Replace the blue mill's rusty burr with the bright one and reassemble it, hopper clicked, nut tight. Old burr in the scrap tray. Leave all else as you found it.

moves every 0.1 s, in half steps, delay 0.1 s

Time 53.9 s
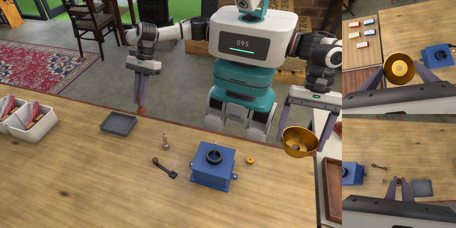C543 R458646423477590462414500551016e450619510 L591646364483591461408500539102e675601399

R413508557501520501500
R413510557500520500500
R413516557500520500500
R417528556500522500500
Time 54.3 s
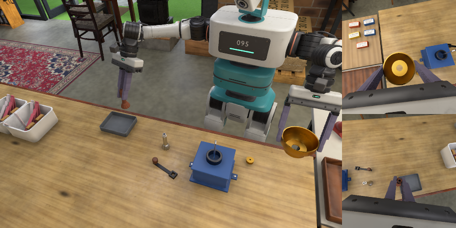C543 R439649436472590466423500564016e449619525 L591646364483591461408500539102e675601399

R428548547501522501500
R442568539501520501500
R461582526500520503500
R479582516499518501500
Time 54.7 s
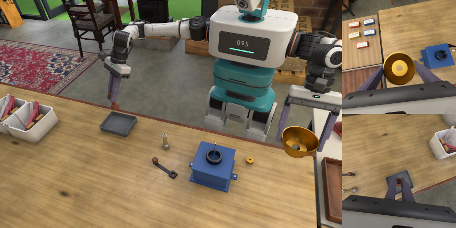C543 R424661446466590472435499576016e451621536 L591646364483591461408500539102e675601399

R493568507500514500500
R500544503500510500500
R503522500
R500506500
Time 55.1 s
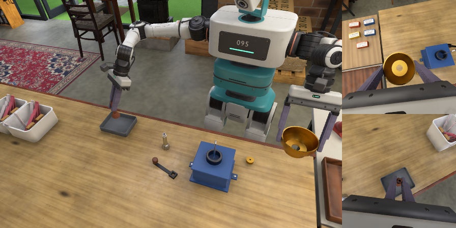C543 R422674447463589475442499582016e452623539 L591646364483591461408500539102e675601398

hold
hold
hold
R501516501
R501534501500502500500
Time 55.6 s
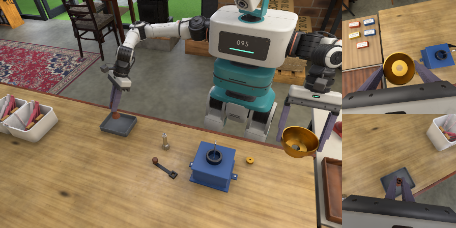C543 R422674447463590475442499582016e452623539 L591646364483591461408500539102e675601398

R500548500
R500552500
R500542500499502499500
R500530500
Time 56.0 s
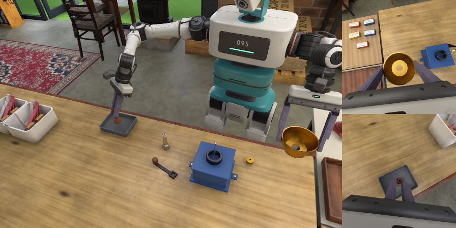C543 R422684447463590475443499582016e452625539 L591646364483591461408500539102e675601398

R501524501500500500500
R500518500500500500530
R500510500
hold
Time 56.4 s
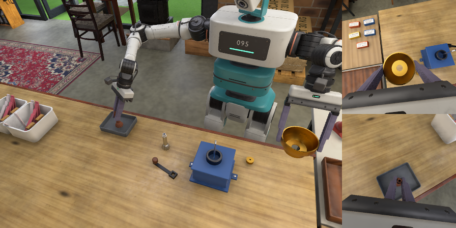C543 R422690447463590475443500582016e452626539 L591646364483591461408500539102e675601398

hold
hold
hold
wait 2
R501478501
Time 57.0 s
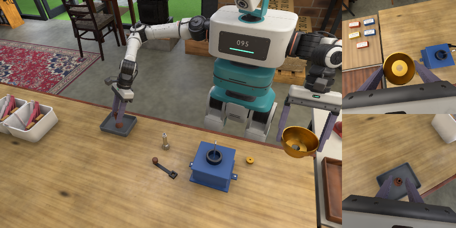C543 R422690447464590475444500583046e452627539 L591646364483591461408500539102e675601398

R501454501
R504430501
R511418500500498500500
R535432484500492500500
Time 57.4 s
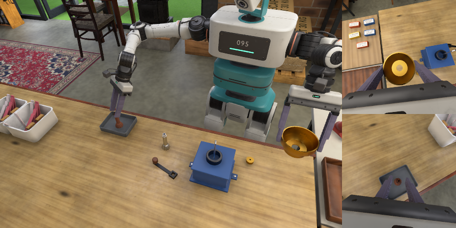C543 R423679447463590475443500582046e452625539 L591646364483591461408500539102e675601398

R561458464500486500500
R579482451500480500500
R586498447500476500500e494508452
R587506446501474499500e494510452
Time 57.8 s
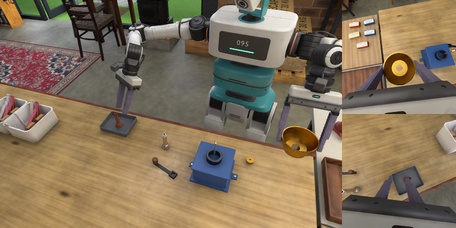C543 R437671439467589470434500575046e451625534 L591646364484591461408500539102e675601398

R586506447501474499500e497512443
R589506447501474499500
R589504447500474500500
R589504447500474500500
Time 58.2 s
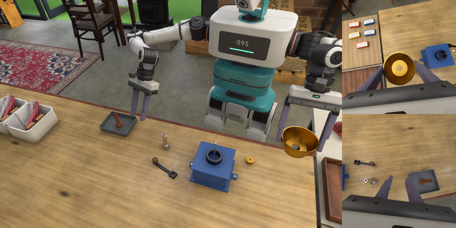C543 R457672428473590465420500560046e450628522 L591646364484591461408500539102e675601398

R587504449499474499500
R583506450499476499500
R577506453500478500500
R561504464500484500500
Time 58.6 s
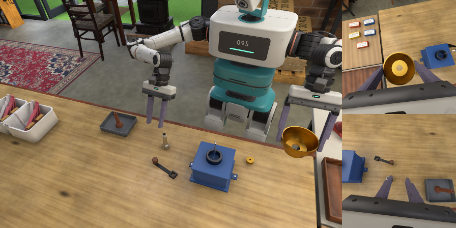C543 R475673416480590461410500544046e452631508 L591646364484591461408500539102e675601398

R539500477499488499500
R518500490
R506500497
hold
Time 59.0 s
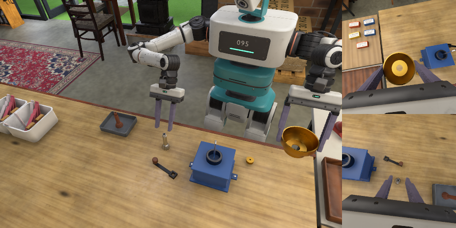C543 R483673412484590459407500538046e454633500 L591646364483591461408500539102e675601398

hold
hold
R499516499
R499534499
R499544499
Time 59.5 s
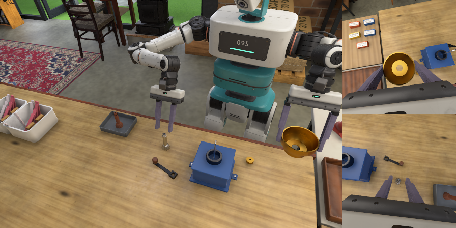C543 R483676412484590459407500538046e454633500 L591646364483591461408500539102e675601398

R499544496
R499544496e503510503
R500546497
R497540497500500500500
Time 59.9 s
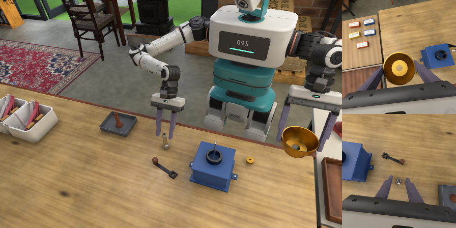C543 R483685411484590459407500538046e454637501 L591646364483591461408500539102e675601398

R499532499
R501516499
R501506499
R500500500
